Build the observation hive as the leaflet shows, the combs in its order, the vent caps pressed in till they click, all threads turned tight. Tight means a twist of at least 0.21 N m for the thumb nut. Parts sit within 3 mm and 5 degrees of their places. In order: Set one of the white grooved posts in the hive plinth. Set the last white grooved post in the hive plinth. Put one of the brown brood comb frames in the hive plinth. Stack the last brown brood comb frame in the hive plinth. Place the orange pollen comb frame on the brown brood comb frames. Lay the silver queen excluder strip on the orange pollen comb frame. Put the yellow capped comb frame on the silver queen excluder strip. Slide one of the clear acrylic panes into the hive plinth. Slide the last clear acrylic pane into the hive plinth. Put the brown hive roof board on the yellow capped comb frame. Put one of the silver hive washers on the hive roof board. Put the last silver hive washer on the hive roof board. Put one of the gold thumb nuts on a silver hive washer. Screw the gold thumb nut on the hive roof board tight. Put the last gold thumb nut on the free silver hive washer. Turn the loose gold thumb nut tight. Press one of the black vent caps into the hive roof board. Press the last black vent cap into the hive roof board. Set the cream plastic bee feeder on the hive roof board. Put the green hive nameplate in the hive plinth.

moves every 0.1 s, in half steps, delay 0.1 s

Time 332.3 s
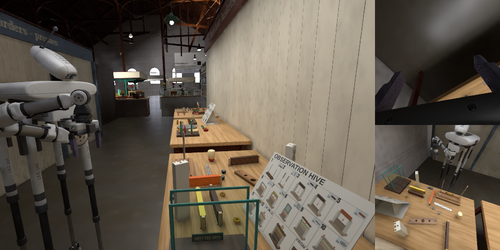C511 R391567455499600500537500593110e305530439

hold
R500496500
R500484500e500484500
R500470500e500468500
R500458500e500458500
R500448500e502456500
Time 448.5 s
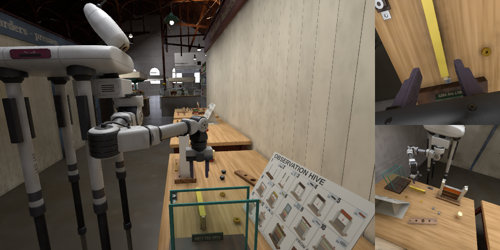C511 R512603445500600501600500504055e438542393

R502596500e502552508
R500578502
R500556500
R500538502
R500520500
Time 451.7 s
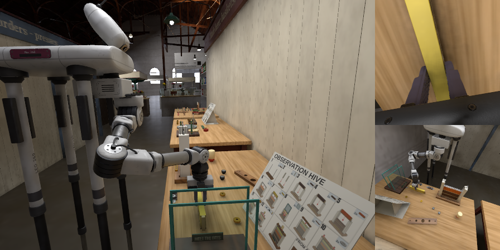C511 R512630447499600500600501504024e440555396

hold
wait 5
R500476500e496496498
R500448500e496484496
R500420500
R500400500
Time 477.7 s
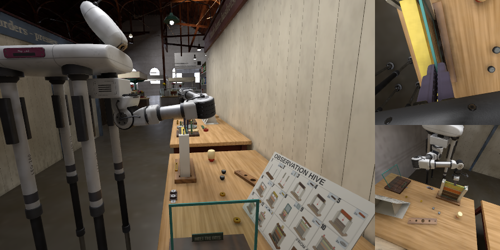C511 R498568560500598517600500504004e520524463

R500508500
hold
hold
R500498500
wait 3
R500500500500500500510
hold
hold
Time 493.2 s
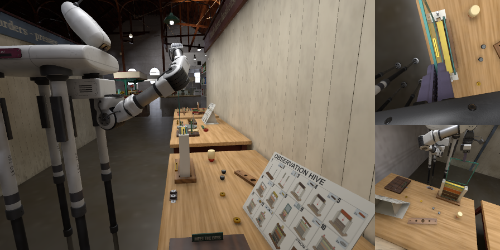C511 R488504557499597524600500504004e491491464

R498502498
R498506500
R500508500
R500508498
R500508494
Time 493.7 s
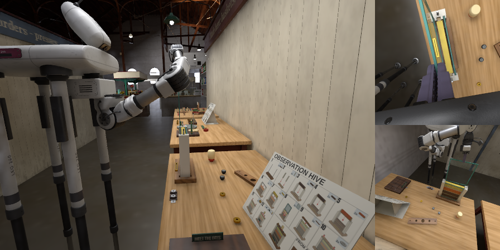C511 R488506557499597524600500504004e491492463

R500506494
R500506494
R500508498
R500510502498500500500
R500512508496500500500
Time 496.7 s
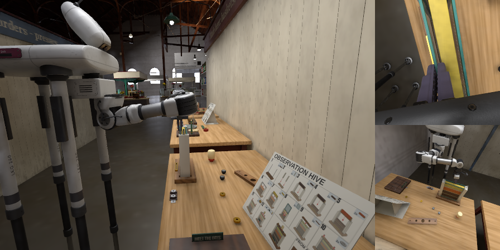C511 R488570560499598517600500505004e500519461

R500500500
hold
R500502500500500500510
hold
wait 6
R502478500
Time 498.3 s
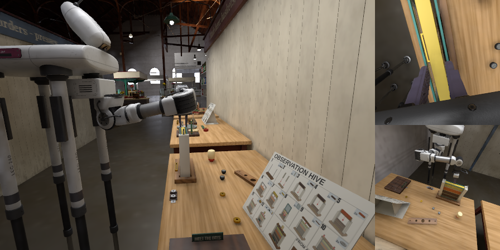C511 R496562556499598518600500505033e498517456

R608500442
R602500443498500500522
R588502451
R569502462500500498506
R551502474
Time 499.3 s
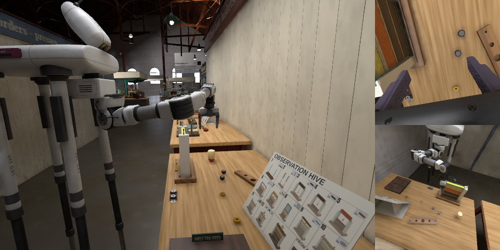C511 R532562537499598518600500505090e496521445

B505500500
B517500500
B532499500
B541499501
B539499501
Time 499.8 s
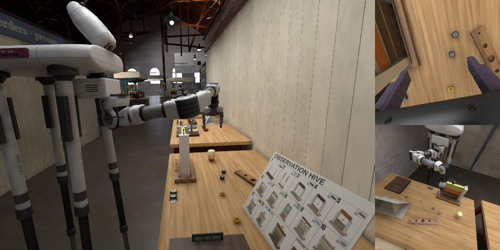C511 R543562537500598518600499505090e507520445

B526500500
hold
hold
hold
hold
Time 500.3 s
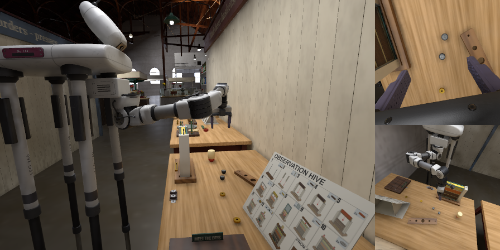C511 R549562537500598518600499505090e514520446

hold
hold
hold
R512520492498498500500
R527544485496494500500
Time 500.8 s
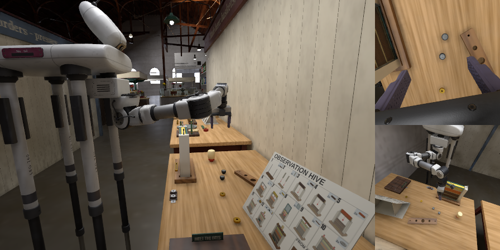C511 R551564537500599517600499506090e514521446

R543570475496492500500
R555588468494490498500
R561600464492488498500
R563606462492486498500
R567608462492486498500
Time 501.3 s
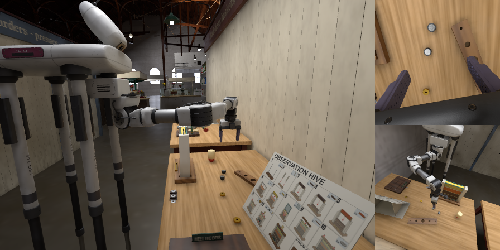C511 R565587528499599511599500516090e515532447

R567608460492486498500
R565608462492486498500
R565608462492488498500
R565604464492488498500
R561596464494488496500
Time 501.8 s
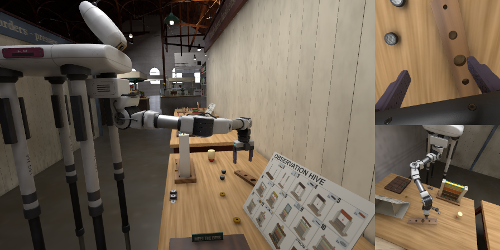C511 R583616518498600504596500528090e517545456

R553584468494488496500
R543568475494490498500
R533550483496494498500
R522532489498496498500
R512516494
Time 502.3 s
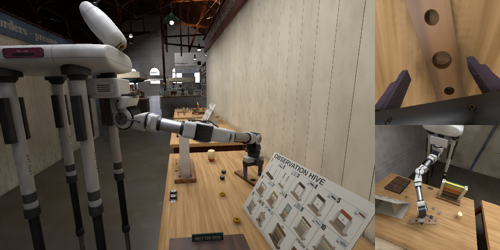C511 R594633512499600500594501535090e518553468

hold
hold
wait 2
R500502504
R500504506
R500506508
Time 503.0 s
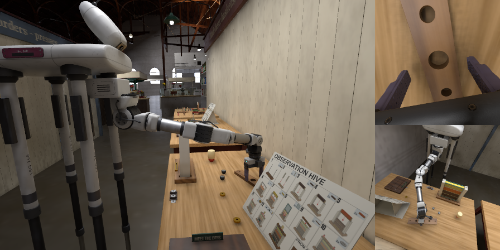C511 R594634512500600500594500535090e518553470

R502504508
R502504508
R500506506
R500508504
R500510500
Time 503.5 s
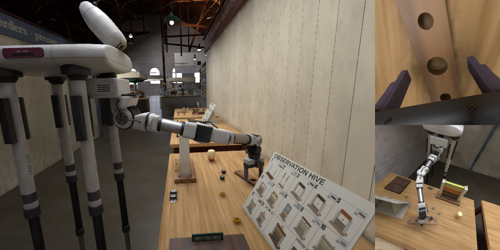C511 R595635514500600500594500535090e518554472

R500510500
R500510500
R500510502
R500510500
R500510500
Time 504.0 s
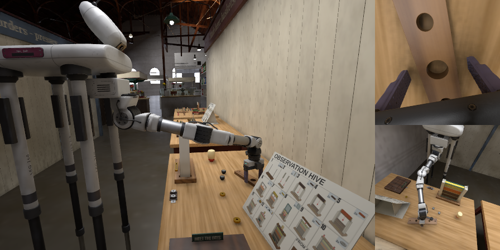C511 R594638514500600500594500535090e518556473

R500510500
R500506500
hold
hold
R500500500500502500460
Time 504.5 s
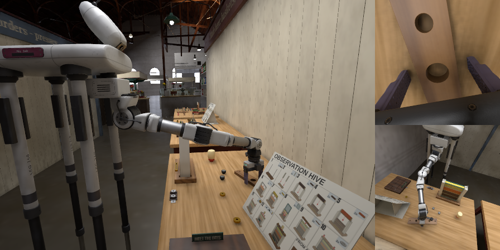C511 R595640514500600500594500535090e517556474

R500500500500502500460
R500500500500500500460
hold
hold
R500500500500500500460
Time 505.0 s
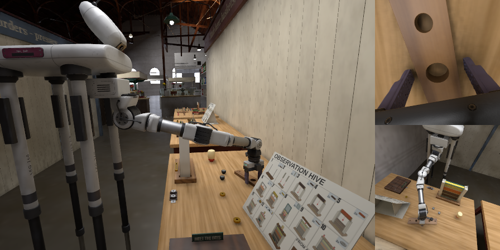C511 R595640514500600500594500535065e517556474

R500500500500500500473
hold
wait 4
R500482500
R500460500
R502436500
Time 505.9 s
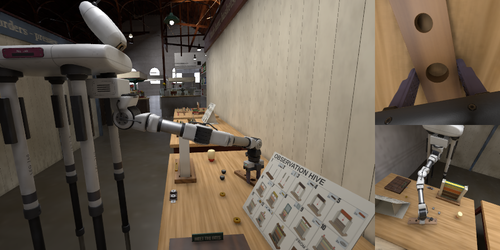C511 R594638514500600500594500535058e518554472

R500424502
R500426500
R500438500
R500454500
R500466500
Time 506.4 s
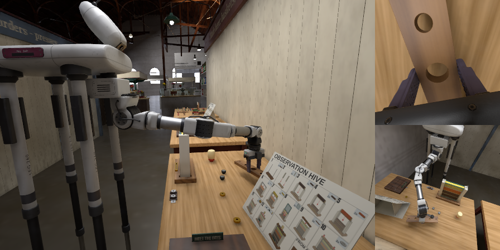C511 R595620514500600500594500535058e519545467

R500482500
hold
hold
B499500500
B491500500
B477500500
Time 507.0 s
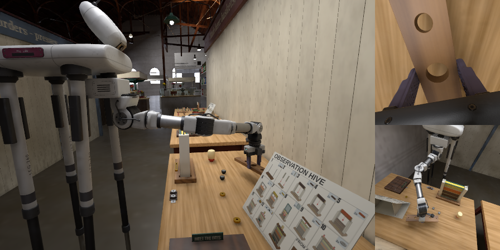C511 R594617514500600500594500535058e519544466

B461500501
B450500501
B445501501
B446501501
B453500501
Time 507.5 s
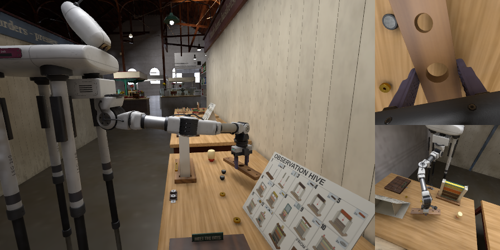C511 R573617514500600500594500535058e498544466

B465500501
B481500500
hold
hold
hold
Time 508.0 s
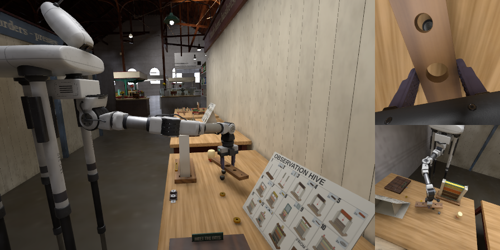C511 R557617514500600500594500535058e482544466

hold
hold
hold
hold
R500474500
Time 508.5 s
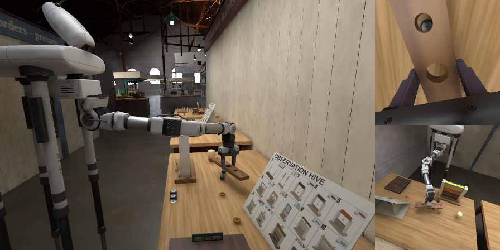C511 R558617514500600500594500535058e483544466

R500444500
R500414500
R496398500
R488388508500502500500
R471388517500504500500
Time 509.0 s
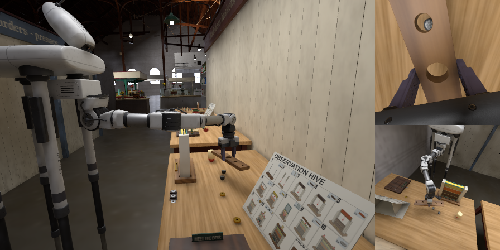C511 R558601514500600500594500535058e483536463

R447400530500506502500
R424414541500508502500
R406428552500510502500
R396438556502512504500
R392442558502512504500
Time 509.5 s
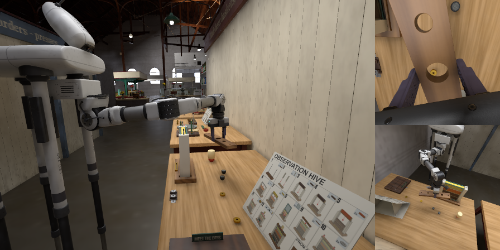C511 R539574524500600500596500528058e480520455

R392442560500512504500
R392442560500512504500
R392444560500512504500
R392444558500510502500
R392442560502510502500
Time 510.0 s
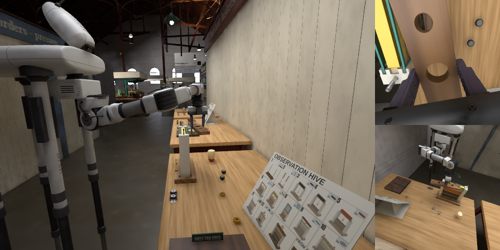C511 R512560538498600500598502518058e479512456

R392442560502512504500
R392444560500512504500
R394452558500512502500
R402468554500510502500
R435512536502506502500
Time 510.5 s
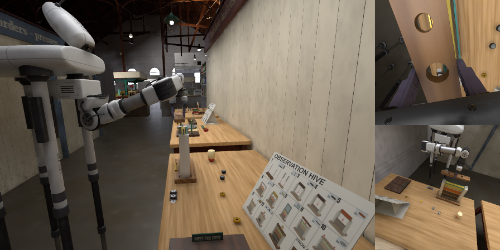C511 R481545555497600500600503506058e477500467

R469552517502504502500
R492558506
R498542502500500502500
R500520500
R500506500
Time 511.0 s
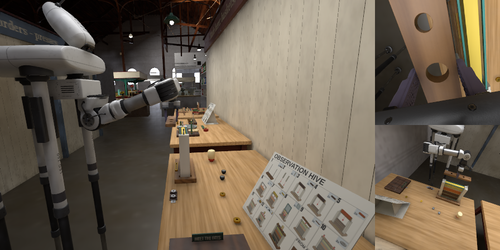C511 R474555558495600500600505504058e479504468

hold
hold
R520498501
R542496504
R556496504
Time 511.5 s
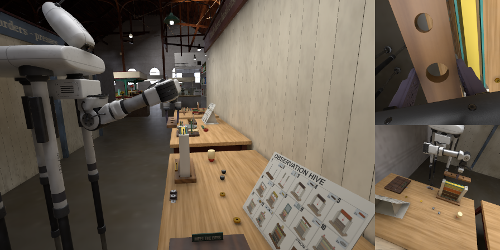C511 R479555559495600500600505504058e479505469

R560498506
R558498504498500498500
R550498504
R532506503
R516514501
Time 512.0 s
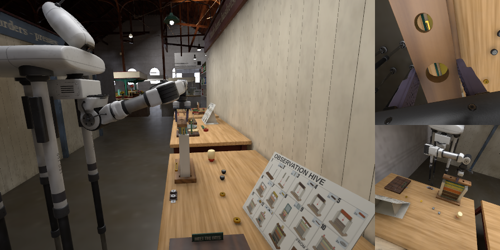C511 R492556560495600499600505504058e480506472

hold
hold
hold
R500502500
R500506500
R500508500
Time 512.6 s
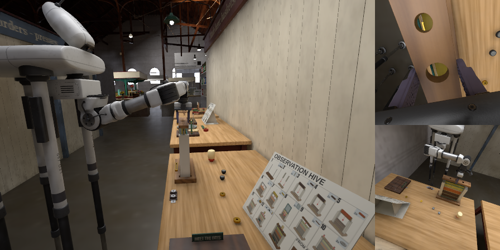C511 R493557560496600499600504504058e480507472

R500508500
R498510500
R498512500
R500496500
hold
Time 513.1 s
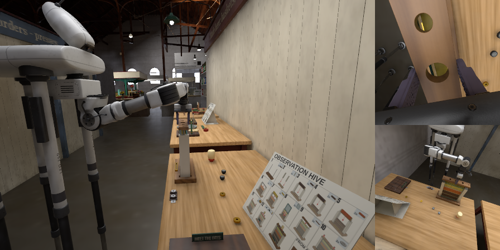C511 R493560560496600500600504504058e480509471

hold
hold
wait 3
R500500500
hold
R500500498
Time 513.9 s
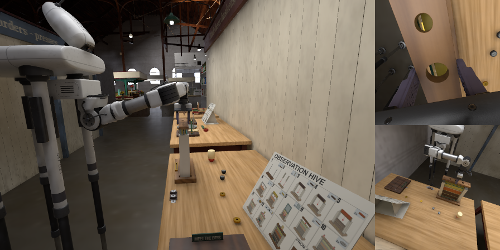C511 R493559560496600499600504504058e480508472

hold
R498500500
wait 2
R498498498
hold
R496500498
R496506498
R496510498
R496512498
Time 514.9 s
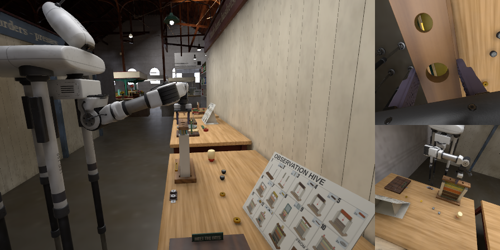C511 R493560560496600500600504504058e480508471

R496512498
R498512498
R498512498
R498510498
R498510498
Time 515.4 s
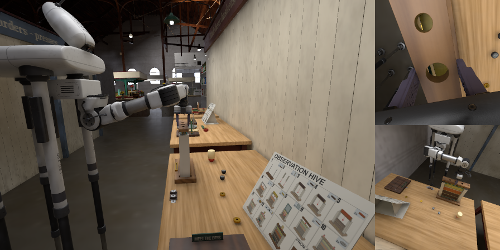C511 R493563560496600500600504504058e481510471

R498510498
R498510498
R498510498500500498500
R500498500500500500500
R500498500500500500500
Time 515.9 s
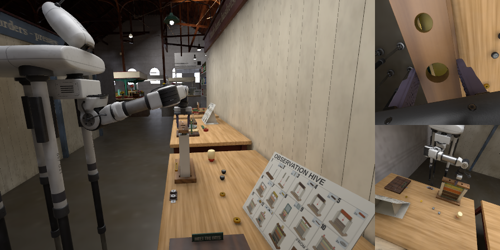C511 R493564560497600500600503504058e481510471

hold
hold
R500498498
hold
hold
R498500498500500498500
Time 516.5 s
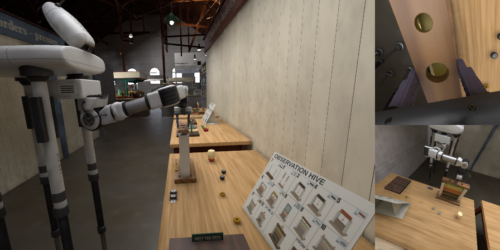C511 R493564560497600500600503504058e481510471

hold
R498500498500500498500
hold
hold
R498502500
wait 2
R500502498
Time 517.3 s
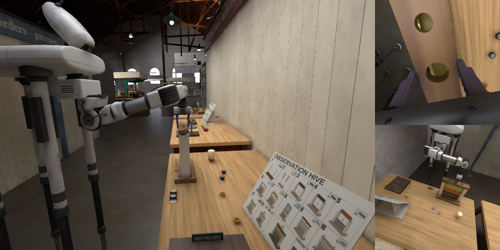C511 R493564560499600500600501504058e481509471

hold
R500504498
R500506500
R500510500498500500500
R500514500
R502500500500500500500
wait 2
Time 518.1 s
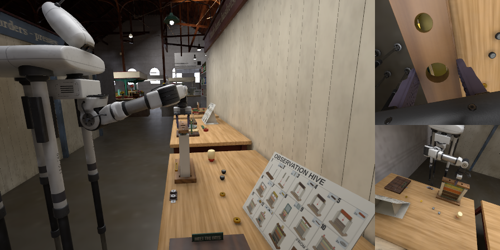C511 R493564560499600500600501504058e481509471

hold
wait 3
R500502500498500498500
R500502498
R498502498
hold
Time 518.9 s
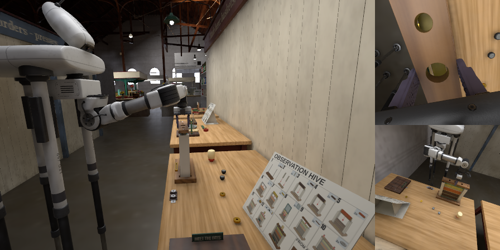C511 R493564560500600500600500504058e481509471

R498502500
hold
R498504500
hold
R496504500
hold
R496506500
R496508500
R496512500
R498500500500500500500
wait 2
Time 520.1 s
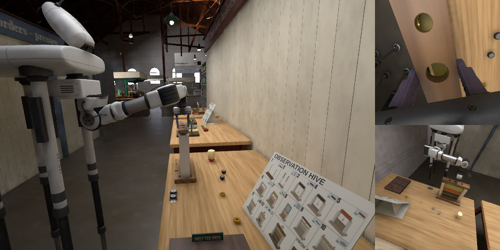C511 R493564560501600500600499504058e481509471

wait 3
R496500500498500500500
R492500500
R492500498
hold
R496502498
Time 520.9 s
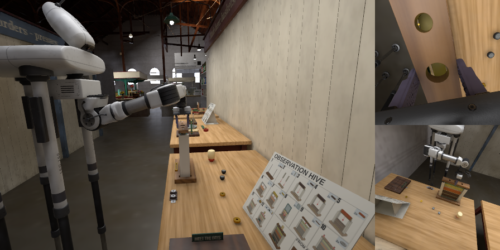C511 R492564560502600500600498504058e480509471

R496502500
R496502500
R496502500
hold
R498502498
hold
R496506498
R496508500
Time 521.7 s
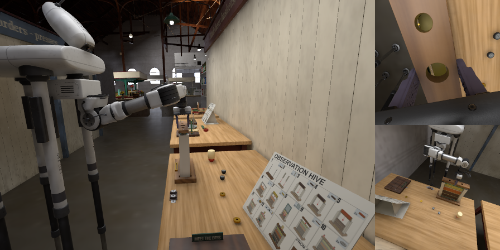C511 R493564560502600500600498504058e480509471

R496512500
R500500500500500500500
R498500500498500500500
hold
hold
hold
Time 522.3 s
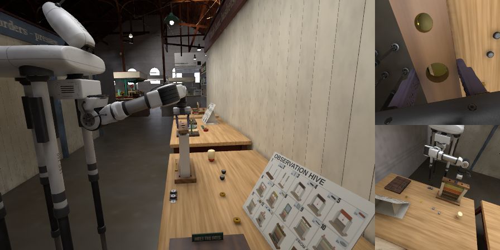C511 R493565560502600499600498504058e480509471

hold
hold
R496496498
R496498498498500500500
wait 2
R494498498
R494498500
R494498500
R494498500
